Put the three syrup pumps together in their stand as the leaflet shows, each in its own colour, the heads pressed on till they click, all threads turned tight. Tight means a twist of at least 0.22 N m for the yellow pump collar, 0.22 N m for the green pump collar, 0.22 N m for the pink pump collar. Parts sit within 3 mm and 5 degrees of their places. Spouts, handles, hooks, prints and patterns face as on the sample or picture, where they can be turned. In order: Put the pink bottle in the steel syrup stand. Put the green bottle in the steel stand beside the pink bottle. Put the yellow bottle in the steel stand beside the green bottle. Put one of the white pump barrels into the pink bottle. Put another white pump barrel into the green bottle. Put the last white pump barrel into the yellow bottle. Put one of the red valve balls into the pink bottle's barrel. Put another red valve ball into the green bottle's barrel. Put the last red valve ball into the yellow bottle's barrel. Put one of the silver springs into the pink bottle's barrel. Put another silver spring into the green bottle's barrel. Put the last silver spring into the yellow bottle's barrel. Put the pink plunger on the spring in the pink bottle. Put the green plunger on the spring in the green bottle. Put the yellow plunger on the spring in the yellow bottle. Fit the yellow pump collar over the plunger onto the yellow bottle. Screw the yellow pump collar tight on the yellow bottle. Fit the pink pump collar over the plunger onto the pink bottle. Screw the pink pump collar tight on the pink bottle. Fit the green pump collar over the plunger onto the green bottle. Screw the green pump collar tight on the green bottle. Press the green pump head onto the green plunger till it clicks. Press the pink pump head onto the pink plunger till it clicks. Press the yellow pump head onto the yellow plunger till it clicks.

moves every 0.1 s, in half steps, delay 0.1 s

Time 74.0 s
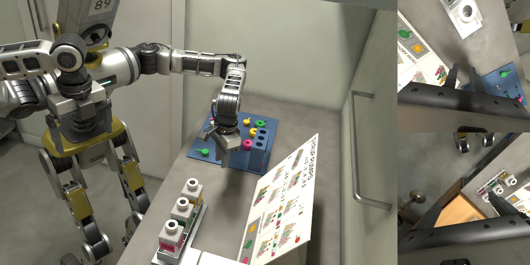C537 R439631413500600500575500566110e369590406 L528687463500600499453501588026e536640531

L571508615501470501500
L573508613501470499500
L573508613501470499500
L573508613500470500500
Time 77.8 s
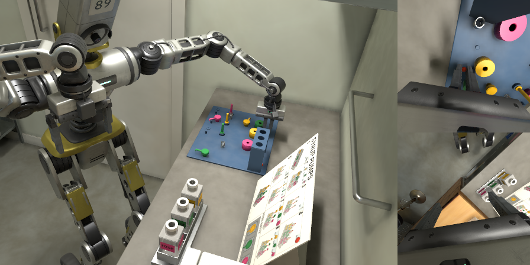C537 R439631413500600500575500566110e369590406 L580719548500600500404500527010e522640581

L460398438
L456400437500502500500
L451410428
L444426418
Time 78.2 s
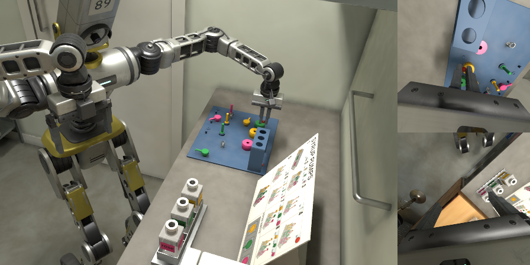C537 R439631413500600500575500566110e369590406 L571698535501600500404501527010e519637585

L437452405
L433474398e529504461
Re499498499 L430486395501502501500e532500450
L429492394
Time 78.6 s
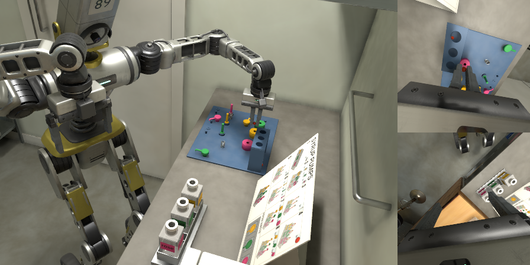C537 R439631413500600500575500566110e369590406 L558688514501600500404501528010e523638579

L429492394499502501500
L427494395
L427494395
L427494395e529498403
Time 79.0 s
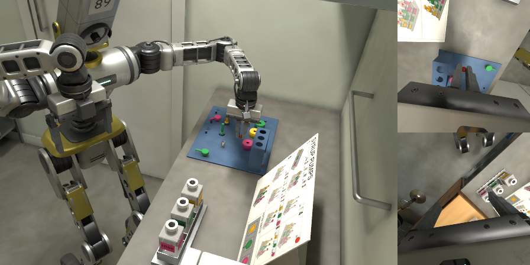C537 R439631413500600500575500566110e369590406 L542687491500600500404500529010e531639565

L429492394500502500500
L429492394
L429492394
L430492395
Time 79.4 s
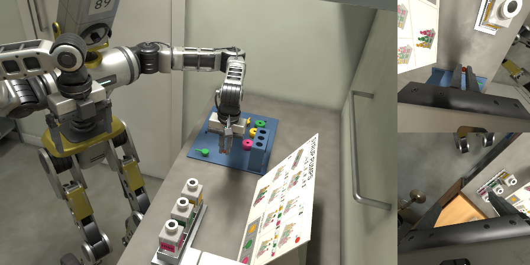C537 R439631413500600500575500566110e369590406 L527685468500600501405500530010e536639542

L429492397
L427494395499502501500
L429494394e466490386
L430498395499502499500e457490392
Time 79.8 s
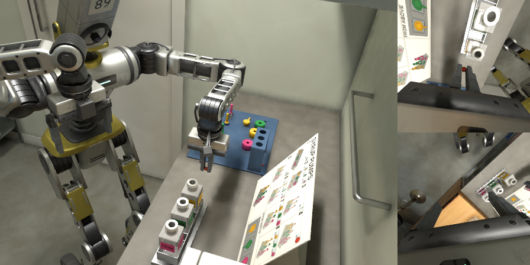C537 R439631413500600500575500566110e369590406 L512684445500600501405499531010e533638517

L433510401e450496399
L441524413
L462538443
L484544474
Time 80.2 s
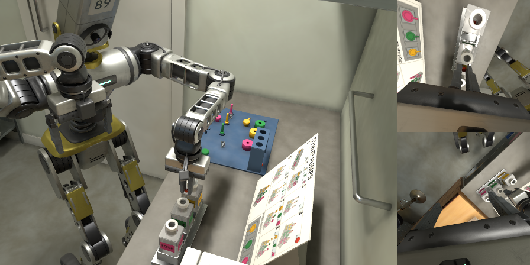C537 R439631412500600500575500566110e369590406 L498687425500600501405500531010e523637495

L497530494
L500512500499502501500
L500502500
hold
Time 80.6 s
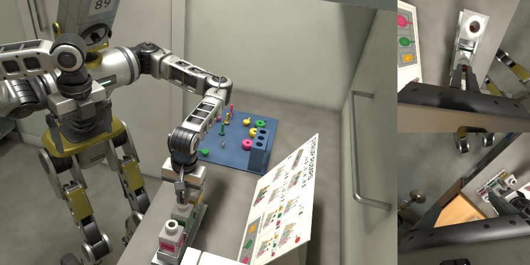C537 R439631413500600500575500566110e369590406 L497692424500600500405500532010e521640492

L500500500500500500495
L501502501
L500504503500500500513
hold
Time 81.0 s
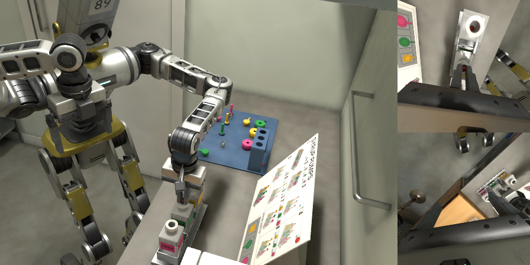C537 R439631413500600500575500566110e369590406 L497692424500600500405500532010e521641492

hold
hold
L501496501500500500503
L507478504500502500500
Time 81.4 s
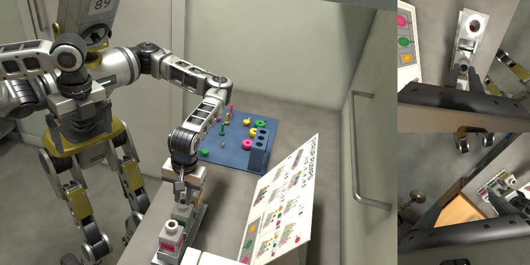C537 R439631413500600500575500566110e369590406 L497692424500600500405500532026e521641492

L517458514500508500500
L547462543500522500500
L578478569500536500500
L592494584500542500500
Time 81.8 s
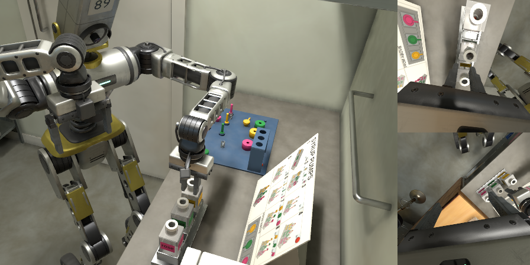C537 R439631412500600500575500566110e369590406 L504686430500600500409500542026e524638497

L590502582500544500500
L590508582500544500500
L593510585503544500500
L596510588503546500500
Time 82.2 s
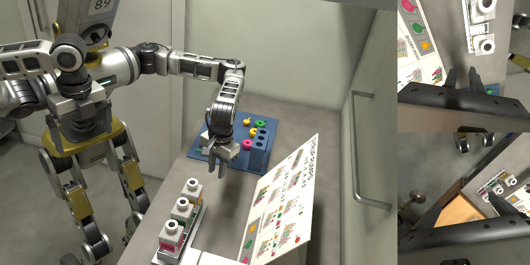C537 R439631412500600500575500566110e369590406 L524686449500600499428501569026e533638518

L594510587500546500500
L596510585500546500500
L596510585501546499500
L594510587501546499500
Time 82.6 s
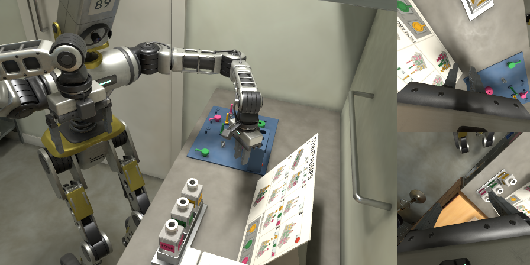C537 R439631413500600500575500566110e369590406 L544688468500600500455500589026e536639537

L593510585500546500500
L594512584500548500500
L593518583500548500500
L583538575501542499500
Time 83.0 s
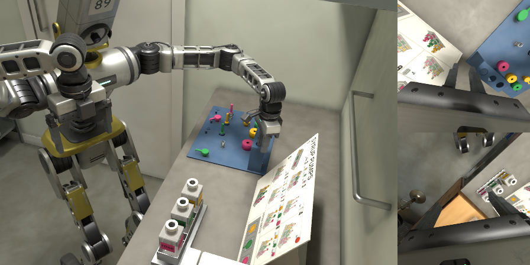C537 R439631413500600500575500566110e369590406 L565691486500600500488500599026e535640551

L571564565501534499500
L551592548500524500500e496518510
L533606532500516500500e500524494
L512590519501510510500e503526477
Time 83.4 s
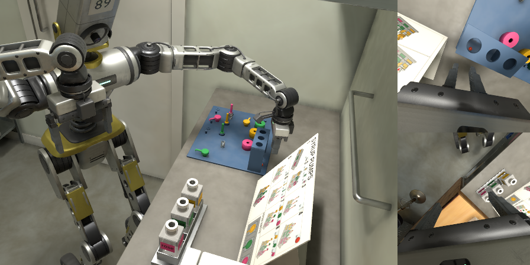C537 R439631413500600500575500566110e369590406 L578706499499600500510500599026e534643555

L495562513504506521500
L486534508505502531500
L482520504506500538500
L477512502506500541500
